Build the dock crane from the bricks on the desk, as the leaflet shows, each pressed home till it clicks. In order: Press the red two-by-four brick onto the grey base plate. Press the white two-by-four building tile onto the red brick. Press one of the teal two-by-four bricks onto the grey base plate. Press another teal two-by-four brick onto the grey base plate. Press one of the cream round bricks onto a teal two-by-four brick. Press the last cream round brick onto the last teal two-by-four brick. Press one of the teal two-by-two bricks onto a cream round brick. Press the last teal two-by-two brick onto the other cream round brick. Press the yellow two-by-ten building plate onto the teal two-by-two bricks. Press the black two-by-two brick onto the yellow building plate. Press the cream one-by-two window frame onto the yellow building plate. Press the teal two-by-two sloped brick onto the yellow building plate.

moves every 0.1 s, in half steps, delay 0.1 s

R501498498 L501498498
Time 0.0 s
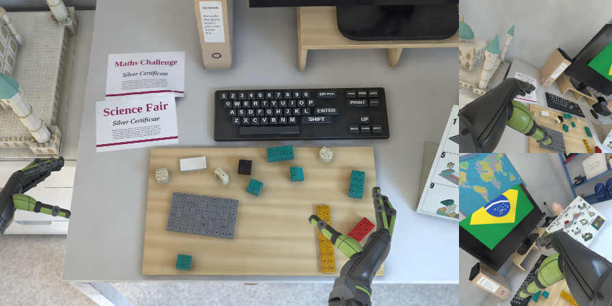C566 R539749332465527590593496537096t515488623i521606624m504606625r487607622l472604602e578789248 L403783356590538519523494403096t515512623i521394624m504394625r487393622l472396602e344810267

R501494498 L500494498
R501482498e500484500 L500482498e500484500
R500468498e500470500 L500466498e500468500
R500454498e500458500 L501454498e500458500
R500446498e499452504 L501446498e499452504
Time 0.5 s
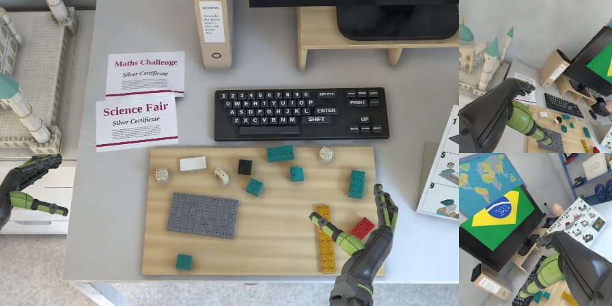C566 R539745332465528590593496537096t515488623i521606624m504606625r487607622l472604602e578785249 L403778356590538519523494403096t515512623i521394624m504394625r487393622l472396602e344807267

R501446498e499452504 L502446500e499452504
R501452498e500456502 L500452500e499454502
R501458498e500460500 L500456498e498458500
R501462498e500462498 L501460496e500462498
R501460498e500462498 L501458498e501462498
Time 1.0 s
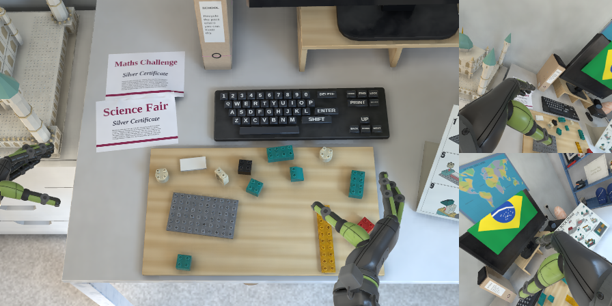C566 R539732332465528590593496537096t515488623i521606624m504606625r487607622l472604602e578773250 L403765357590539519523494403096t515512623i521394624m504394625r487393622l472396602e343794268

R501456496e500458498 L500454498e502458500
R499454496e500456500 L500454498e500456500
R500458498e501458498 L501458498e500460498
R500468498e502464493 L501468498e503466495
R501482498e502480493 L501482498e503480495
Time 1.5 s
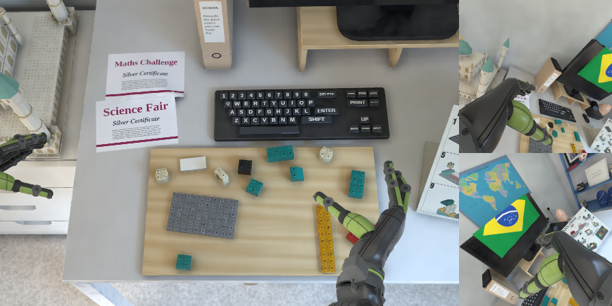C566 R539721332465528590593496537096t515488623i521606624m504606625r487607622l472604602e578762249 L403754357590538519523494403096t515512623i521394624m504394625r487393622l472396602e343783267

hold
hold
hold
L499496496
hold
